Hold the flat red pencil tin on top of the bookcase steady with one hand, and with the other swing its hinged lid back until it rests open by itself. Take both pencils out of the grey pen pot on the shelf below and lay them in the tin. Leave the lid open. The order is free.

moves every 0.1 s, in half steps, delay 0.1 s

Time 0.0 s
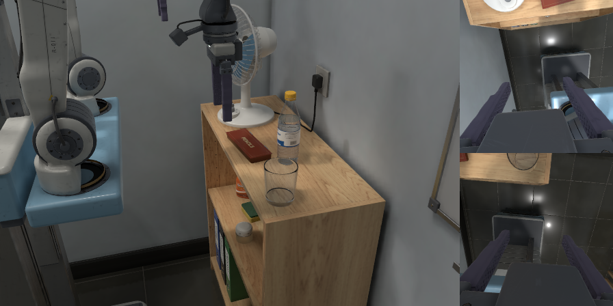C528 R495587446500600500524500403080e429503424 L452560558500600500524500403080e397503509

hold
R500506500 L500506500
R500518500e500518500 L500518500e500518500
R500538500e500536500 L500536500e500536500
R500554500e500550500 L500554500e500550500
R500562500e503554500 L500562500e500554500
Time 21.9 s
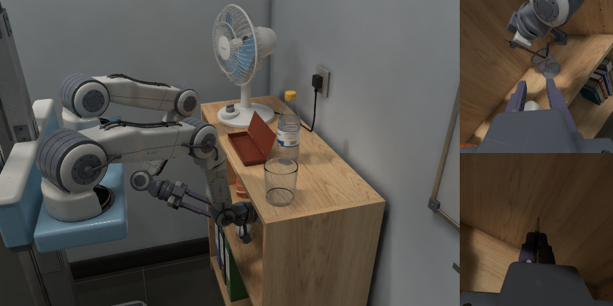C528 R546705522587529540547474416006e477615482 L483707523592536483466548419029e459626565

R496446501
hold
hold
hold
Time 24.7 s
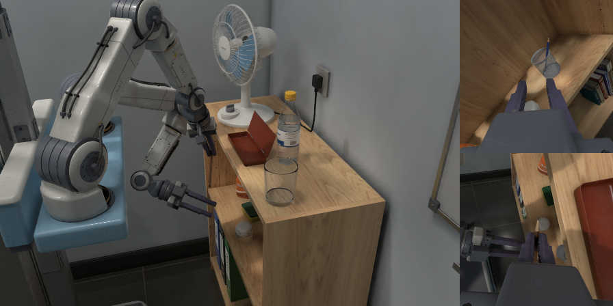C528 R484658537514593534599486498006e451543474 L483707523592536483466548419029e459626565

R528430524476472518500 L534518485498506491500
R541438524476470515500 L554532475496510485500
R547446522480470513500 L569540466498512481500
R544460519483474510500 L583544458498514477500
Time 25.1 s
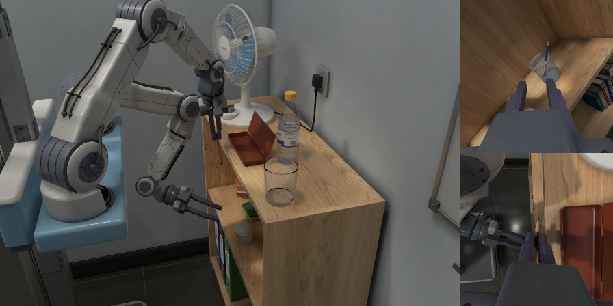C528 R489647542500597523599496516006e456546475 L491711520593529478465549420029e464630556

R536472515488480507500 L592546453498514477500
R523484510492486503500 L597546450497512480500
L599542448500512483500
L596536448500508487500
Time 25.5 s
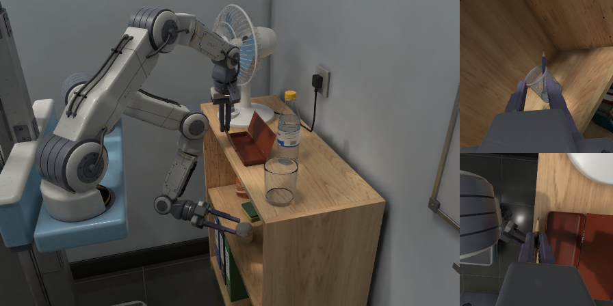C528 R494644544495598517597500525006e459551477 L505718513594518471466552422029e468636544

L591530452501506492500
L579524458502504496500
R500500500 L563518468
L539510478
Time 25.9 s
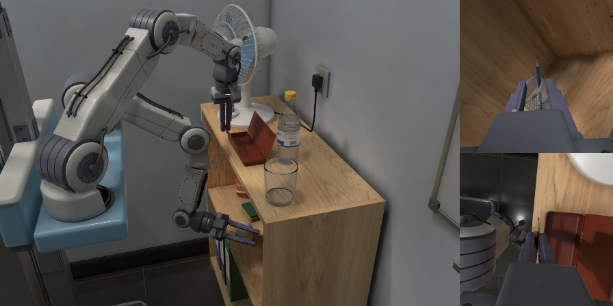C528 R494643544495598517597500526006e459552477 L519723505594513468466555424029e470641529

hold
L506502498
hold
hold
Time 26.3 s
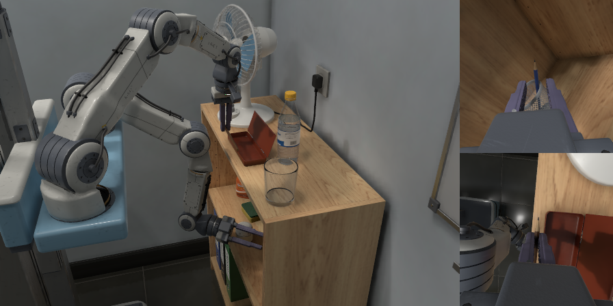C528 R494644544495598517597500526006e460552477 L523724503594514468465555424029e471642525

hold
R519502506 L515502494502500499500
R540506513 L532504489
R559514518 L544508485
R567522522 L546508485503500500500
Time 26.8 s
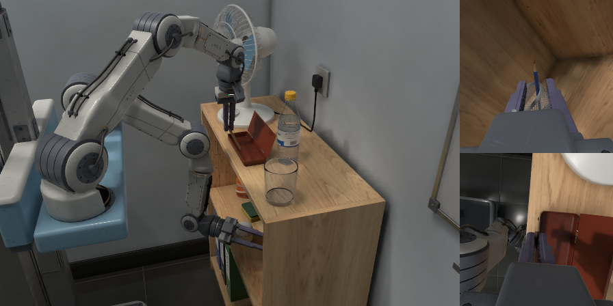C528 R498644545495598517597500526006e461554478 L526724502594514468466556424029e471642524

R561532522 L541508484
R552540516 L535506486
R533544510 L529504488
R516542505 L526502491
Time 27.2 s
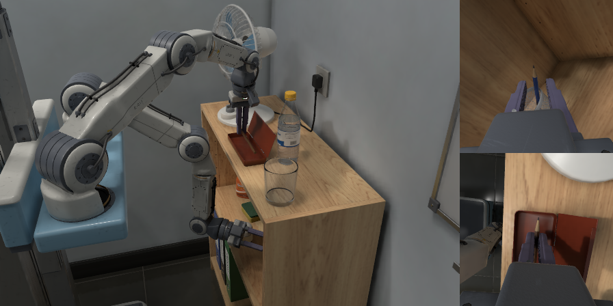C528 R508650548495599516597500526006e468567482 L533726500594514468466556425029e471643520

R507536502 L518502494
R503530500
hold
R500510500
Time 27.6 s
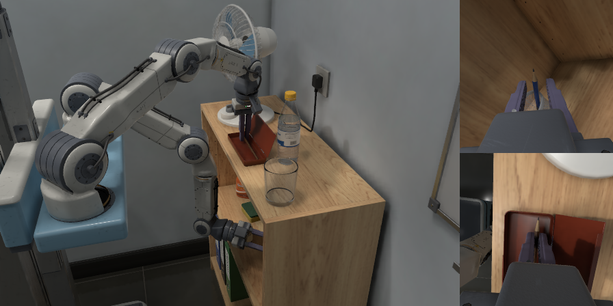C528 R509655549495598517597500526006e469570483 L536726499594514468466556425029e471644519

hold
R498502501
R498502501501500502510 L500500500500500500471
R498502501501500502508
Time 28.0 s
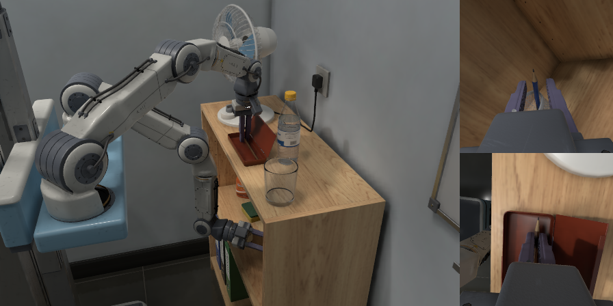C528 R509656549496599516597500526016e469570483 L536726499594514468466556425021e471644519

hold
hold
hold
hold
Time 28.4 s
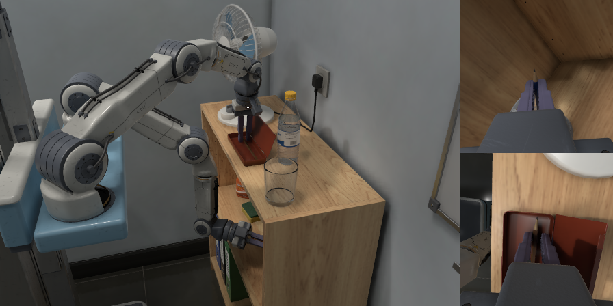C528 R509656549495598517597500526014e469570483 L536726499594514468466556425006e471644519

hold
R497482500 L496482495
R495462496 L494462492
R491430494502502499500 L489434486
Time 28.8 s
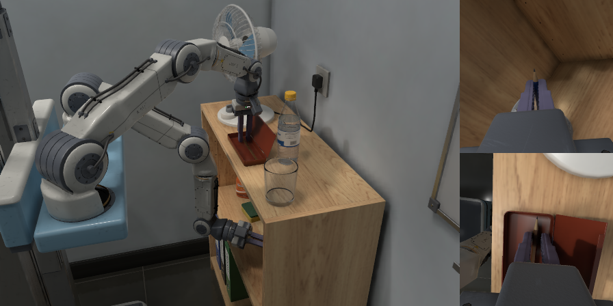C528 R509655549495598517597501526014e469570483 L535725499594514468466556425006e471643519

R492408489503504498500 L487418482
R502390483506506495500 L484406479
R520380477510508493540 L484404479
R542378476512510489540 L486410481
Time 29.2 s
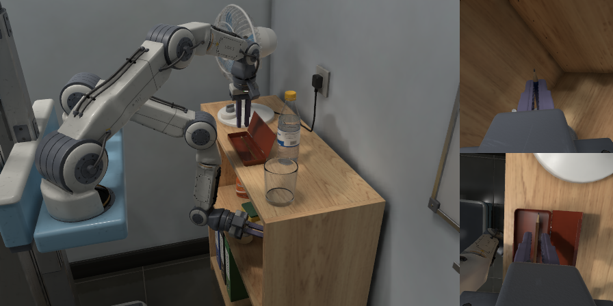C528 R509637546498598520597497523016e466558477 L533709495594515468465556425006e479627516

R559380476515510486540 L488424484
R570382477515510484533 L491450492
R579384478517512482500 L495474494
R582386479518512481500
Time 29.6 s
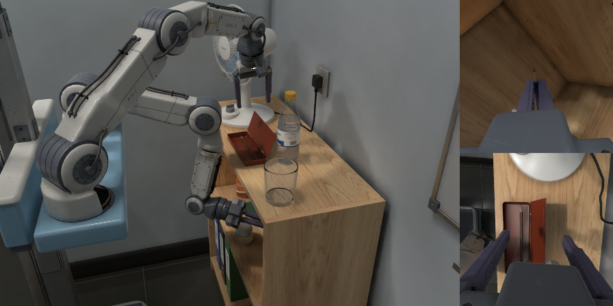C528 R518620543506596527598489517080e466551472 L531700493594514468465556425006e481618514

R583388478518512481500
R584386475520512480500 L500500500
R582386476522514479500
R582388476520514477500
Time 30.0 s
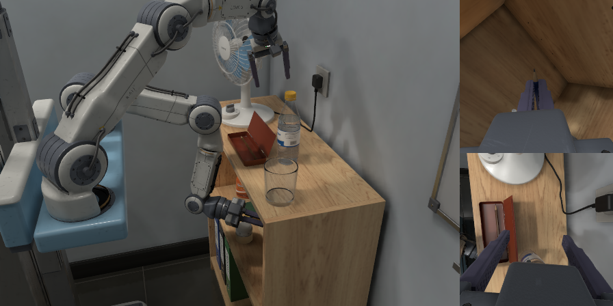C528 R532601539519591537597477509080e467546466 L531699493594514468466556425006e481617514

R576396478519512478500
R566410481517510482500
R552428483514508485500
R533456490510506490500
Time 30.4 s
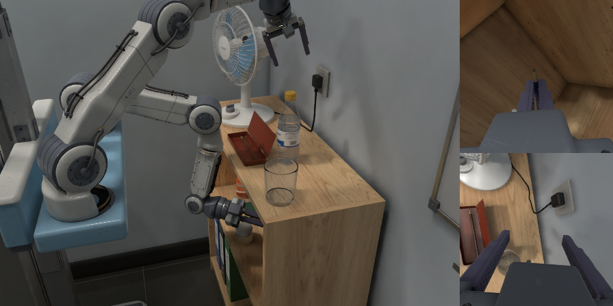C528 R544584535532584544594465499080e468544461 L531699493594514468466556425006e481617514

R516478495
hold
hold
hold
L486494501504500505500
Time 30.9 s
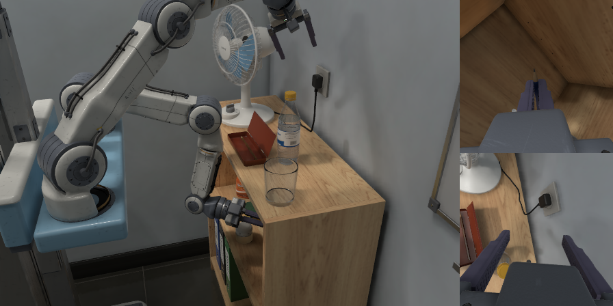C528 R547580534535581546592462496080e469544460 L531699493594514468466556425006e481618514

L470486500508500511500
L448478501514498522500
L431472502517498530500
L422466503520498537500
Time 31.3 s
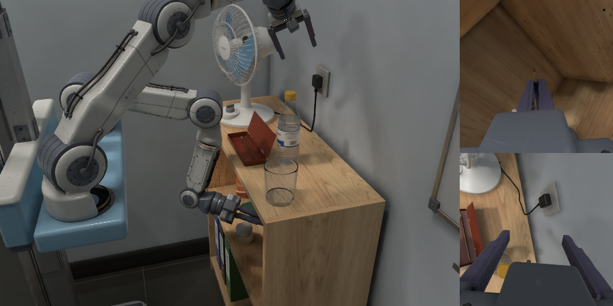C528 R547580534535581546592462496080e469544460 L526697493592523469461557428006e482612514

L419462506523500540500
L423460508522500543500
L428458511522502543500
L435456514522502543500
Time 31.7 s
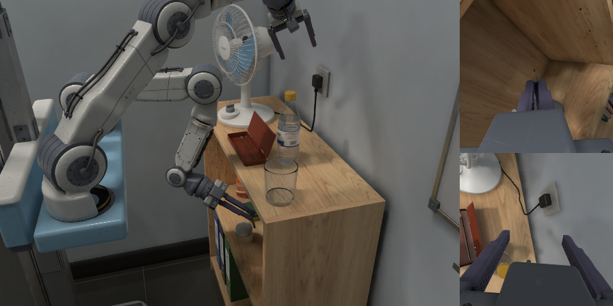C528 R547580534535581546592462496080e469544460 L513691494584547474449555435006e483594511

L441454514521504544500
L445452516521504544500
L449450518521504544500
L452448519520504543500
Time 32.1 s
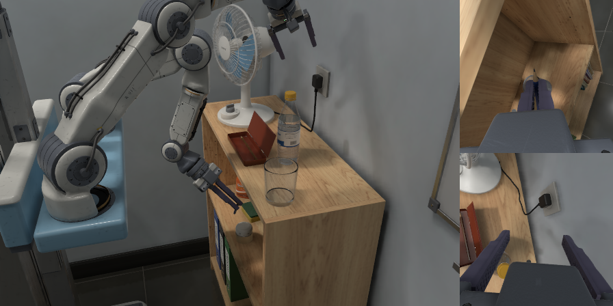C528 R547580534535581546592462496080e469544460 L503683497569570480434548442006e477570509

L456448518518504541500
L460446520519504538500
L464446522519504538500
L470446523519504538500
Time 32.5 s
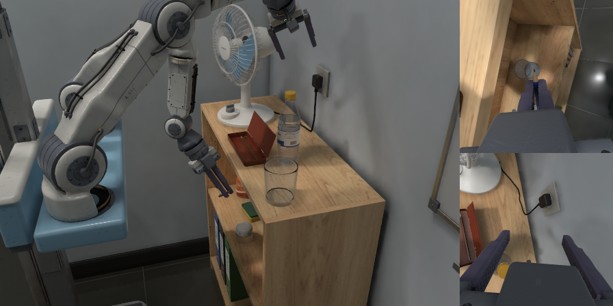C528 R547580534535581546592462496080e469544460 L496674500551585487423538449006e464549509

L472444523518502537500
L478442524518504537500
L482440526519504536500
L490438530519506536500
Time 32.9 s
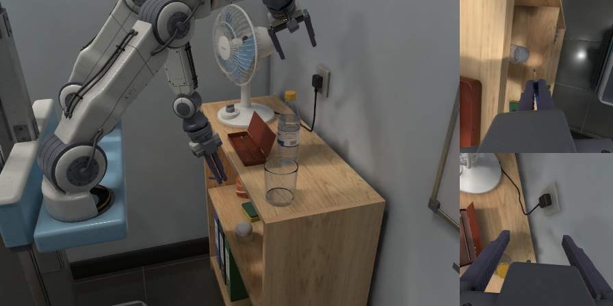C528 R547580534535581546592462496080e469544460 L492665504532595495415526454006e451536508

L495434534521506534500
L506432538521508534500
L516430541524512535500
L531434544524516535500
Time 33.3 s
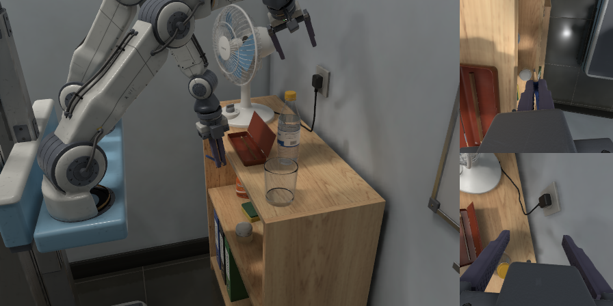C528 R547580534535581546592462496080e469544460 L492653510510599507409512461006e443530509

L541440544524520532500
L543456538519520526500
L540470530515518516500
L526484518510512510500
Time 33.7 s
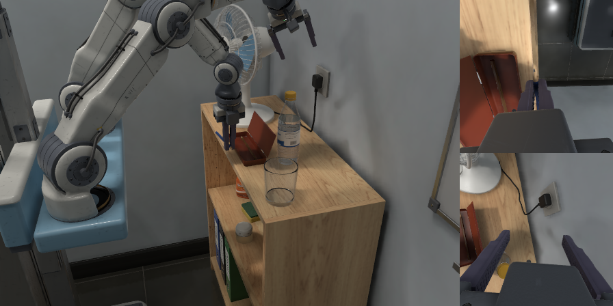C528 R547580534535581546592462496080e469544460 L498645516497598517404502471006e446532509

hold
L505498504501502502500
hold
hold
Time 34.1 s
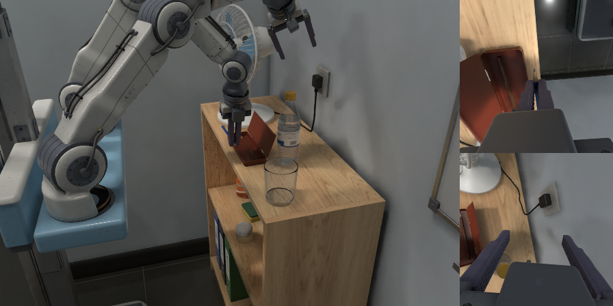C528 R547580534535581546592462496080e469544460 L501643518495598520403500475006e448534509

hold
L521506504
L542512509
L556528511
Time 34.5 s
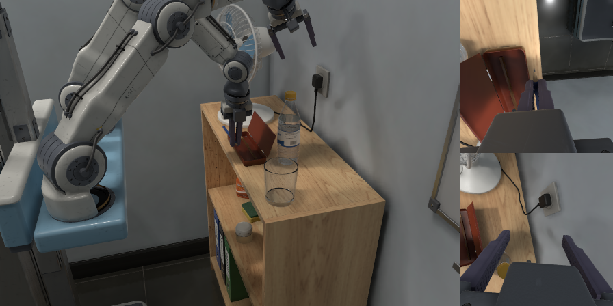C528 R547580534535581546592462496080e469544460 L503644518495598520403500475006e449534509

L553542510
L539550508
L522550506
L510542503
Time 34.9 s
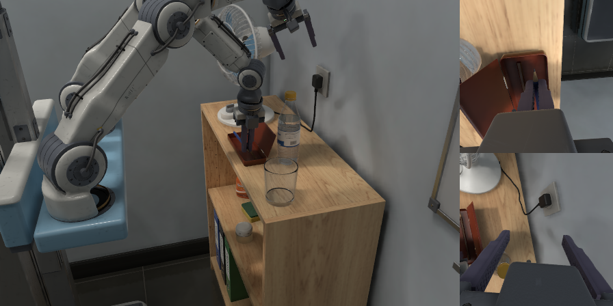C528 R547580534535581546592462496080e469544460 L511652520494598520403500474006e458542510

L503532500
L500520500
L499510498500500500510
L499506498497500500508
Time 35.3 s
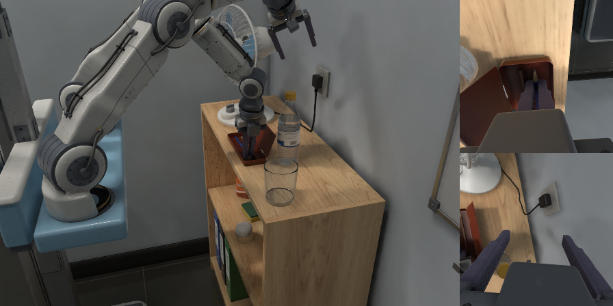C528 R547580534535581546592462496080e469544460 L511656520495598521403500475011e460544509

hold
hold
hold
hold
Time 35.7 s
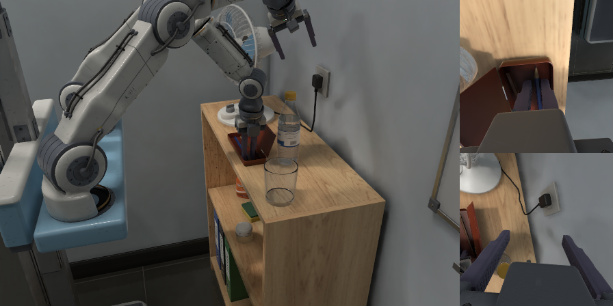C528 R547580534535581546592462496080e469544460 L511656520495598520403500475014e460544510

hold
L497482500
L492462499501498502500
L469442498502500506500
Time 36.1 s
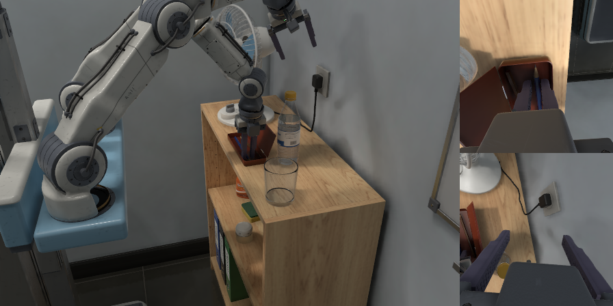C528 R547580534535581546592462496080e469544460 L511655520495598520403500474014e460544510

L442440499503500510500
L406458501503500520500
L380480503503500528540
L364506505502500533540
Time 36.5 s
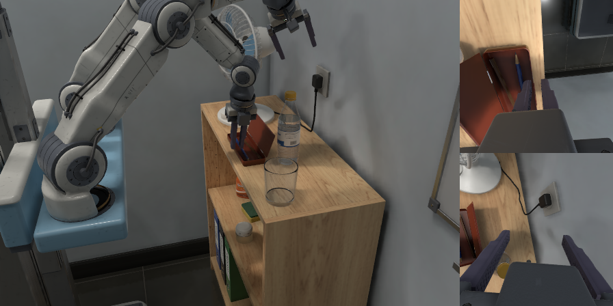C528 R547580534535581546592462496080e469544460 L500646520488597521404493474016e453537509

L358520507502500536540
L356530508502500536526
L358532507502500536500
L358534507502500536500
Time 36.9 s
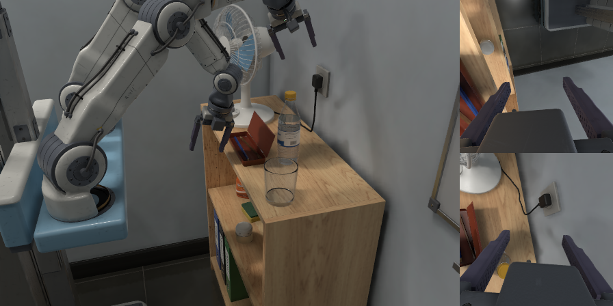C528 R547580534535581546592462496080e469544460 L477650521469592522407475474080e450535509

L358534507502498536500
L362534506501498534500
L368530507500498533500
L388524507499500528500
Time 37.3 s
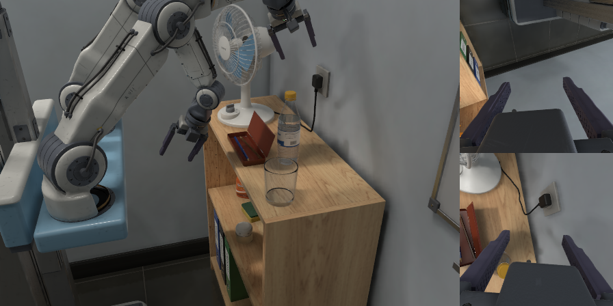C528 R547580534535581546592462496080e469544460 L454656522451584523414457473080e451536509

L411518504500500523500
L444512502501500514500
L473506500
hold
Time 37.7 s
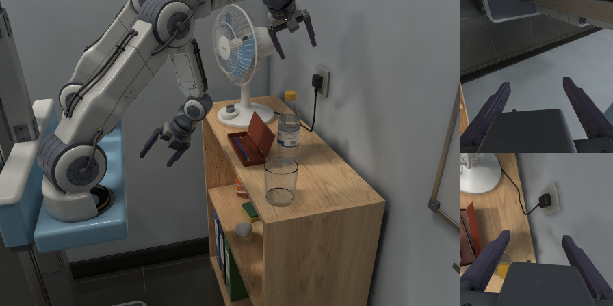C528 R547580534535581546592462496080e469544460 L439659523441578523420447473080e455539509

hold
hold
hold
hold
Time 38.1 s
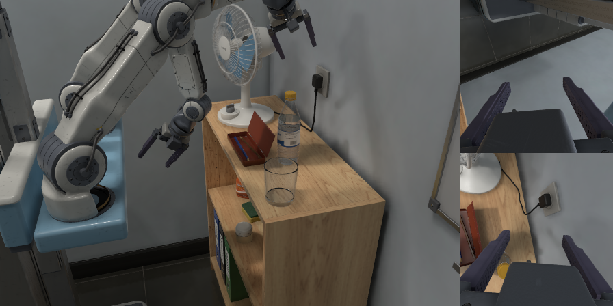C528 R547580534535581546592462496080e469544460 L439659523441577523420447473080e455539509

hold
hold
hold
hold
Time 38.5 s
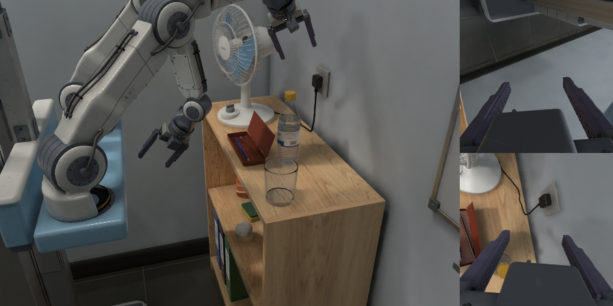C528 R547580534535581546592462496080e469544460 L439659523441577523420447473080e455539509

done
